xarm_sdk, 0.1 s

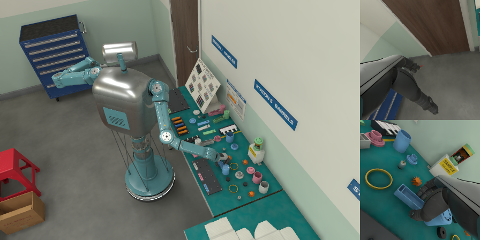R -41 -689 24, 0 0 -100, 72 -69 0, 41, tips 15 19 124, 21 75 125, 4 75 125. L 335 458 245, 0 0 -100, -100 0 0, 96, tips 15 12 123, 21 -106 124, 4 -106 125. Base. Camera -1071 -948 1536, 62 33 -71, 40 -91 -7
right.set_servo_cartesian([-41.5, -689.3, 24.0, 180.0, -0.1, 46.3])
right.set_gripper_position(366)
right.move_thumb(14.9, 18.6, 124.5)
right.move_index(21.0, 74.8, 125.0)
right.move_middle(4.2, 75.2, 125.0)
left.set_servo_cartesian([334.9, 457.7, 245.4, -180.0, 0.0, -90.1])
left.set_gripper_position(850)
left.move_thumb(15.1, 12.0, 123.1)
left.move_index(21.2, -105.7, 124.2)
left.move_middle(4.1, -106.2, 125.3)
base.move(0.0, 0.0, 0.0)

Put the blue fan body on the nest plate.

right.set_servo_cartesian([-41.5, -689.3, 22.0, 180.0, 0.0, 46.3])
right.set_gripper_position(369)
right.move_thumb(14.8, 18.3, 124.5)
right.move_index(21.0, 75.0, 125.0)
left.set_servo_cartesian([335.0, 457.7, 245.3, -180.0, 0.0, -90.1])
